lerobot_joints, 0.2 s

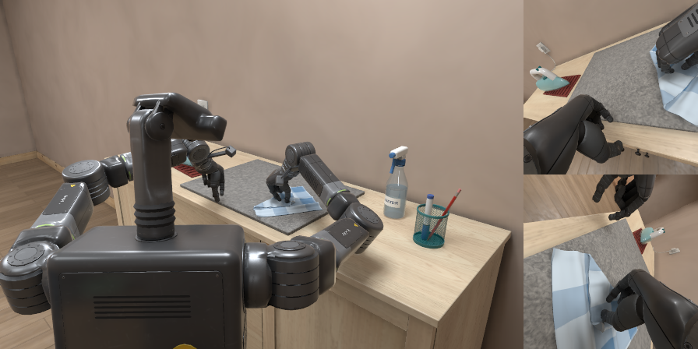R joints 87 36 -53 73 69 -72 -33, 699 -239 29, 28 -23 -93, 59 81 -2, 6, tips 15 31 125, 16 60 126, 6 43 74, -10 40 66, -21 39 60. L joints 110 10 -88 67 72 -69 53, 666 -31 60, -3 -10 -99, -99 16 1, 23, tips 15 -20 124, 15 -73 126, 6 -44 75, -10 -40 66, -21 -39 60. Torso joints 160. Camera -501 -185 566, 94 1 -35, 1 -100 -2
{"right_j1.pos": 87.1, "right_j2.pos": 36.3, "right_j3.pos": -53.2, "right_j4.pos": 72.6, "right_j5.pos": 68.9, "right_j6.pos": -71.8, "right_j7.pos": -33.0, "right_grip.pos": 6, "right_thumb_x.pos": 14.8, "right_thumb_y.pos": 30.5, "right_thumb_z.pos": 124.9, "right_index_x.pos": 15.6, "right_index_y.pos": 59.9, "right_index_z.pos": 125.7, "right_middle_x.pos": 6.2, "right_middle_y.pos": 43.4, "right_middle_z.pos": 74.1, "right_ring_x.pos": -9.9, "right_ring_y.pos": 40.1, "right_ring_z.pos": 65.9, "right_little_x.pos": -21.3, "right_little_y.pos": 38.9, "right_little_z.pos": 59.6, "left_j1.pos": 110.0, "left_j2.pos": 10.4, "left_j3.pos": -87.5, "left_j4.pos": 67.2, "left_j5.pos": 71.5, "left_j6.pos": -69.0, "left_j7.pos": 53.4, "left_grip.pos": 24, "left_thumb_x.pos": 15.0, "left_thumb_y.pos": -20.2, "left_thumb_z.pos": 124.4, "left_index_x.pos": 15.4, "left_index_y.pos": -73.0, "left_index_z.pos": 125.7, "left_middle_x.pos": 6.2, "left_middle_y.pos": -43.9, "left_middle_z.pos": 74.7, "left_ring_x.pos": -9.9, "left_ring_y.pos": -40.3, "left_ring_z.pos": 66.4, "left_little_x.pos": -21.2, "left_little_y.pos": -38.9, "left_little_z.pos": 60.0, "t1.pos": 159.7}

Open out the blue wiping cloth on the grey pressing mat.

{"right_j1.pos": 87.1, "right_j2.pos": 36.3, "right_j3.pos": -53.2, "right_j4.pos": 72.5, "right_j5.pos": 68.8, "right_j6.pos": -71.8, "right_j7.pos": -33.0, "right_grip.pos": 13, "right_thumb_x.pos": 13.9, "right_thumb_y.pos": 23.2, "right_thumb_z.pos": 125.3, "right_index_x.pos": 15.6, "right_index_y.pos": 60.3, "right_index_z.pos": 125.8, "right_middle_x.pos": 6.0, "right_middle_y.pos": 43.4, "right_middle_z.pos": 74.6, "right_ring_x.pos": -10.0, "right_ring_y.pos": 39.9, "right_ring_z.pos": 66.7, "right_little_x.pos": -21.1, "right_little_y.pos": 38.7, "right_little_z.pos": 60.1, "left_j1.pos": 110.0, "left_j2.pos": 10.3, "left_j3.pos": -87.5, "left_j4.pos": 67.1, "left_j5.pos": 71.6, "left_j6.pos": -69.0, "left_j7.pos": 53.4, "left_grip.pos": 24, "left_thumb_x.pos": 14.9, "left_thumb_y.pos": -20.5, "left_thumb_z.pos": 123.9, "left_index_x.pos": 14.9, "left_index_y.pos": -73.5, "left_index_z.pos": 125.4, "left_middle_x.pos": 6.1, "left_middle_y.pos": -43.9, "left_middle_z.pos": 74.8, "left_ring_x.pos": -10.0, "left_ring_y.pos": -40.4, "left_ring_z.pos": 65.7, "left_little_x.pos": -21.0, "left_little_y.pos": -39.0, "left_little_z.pos": 59.5, "t1.pos": 159.6}
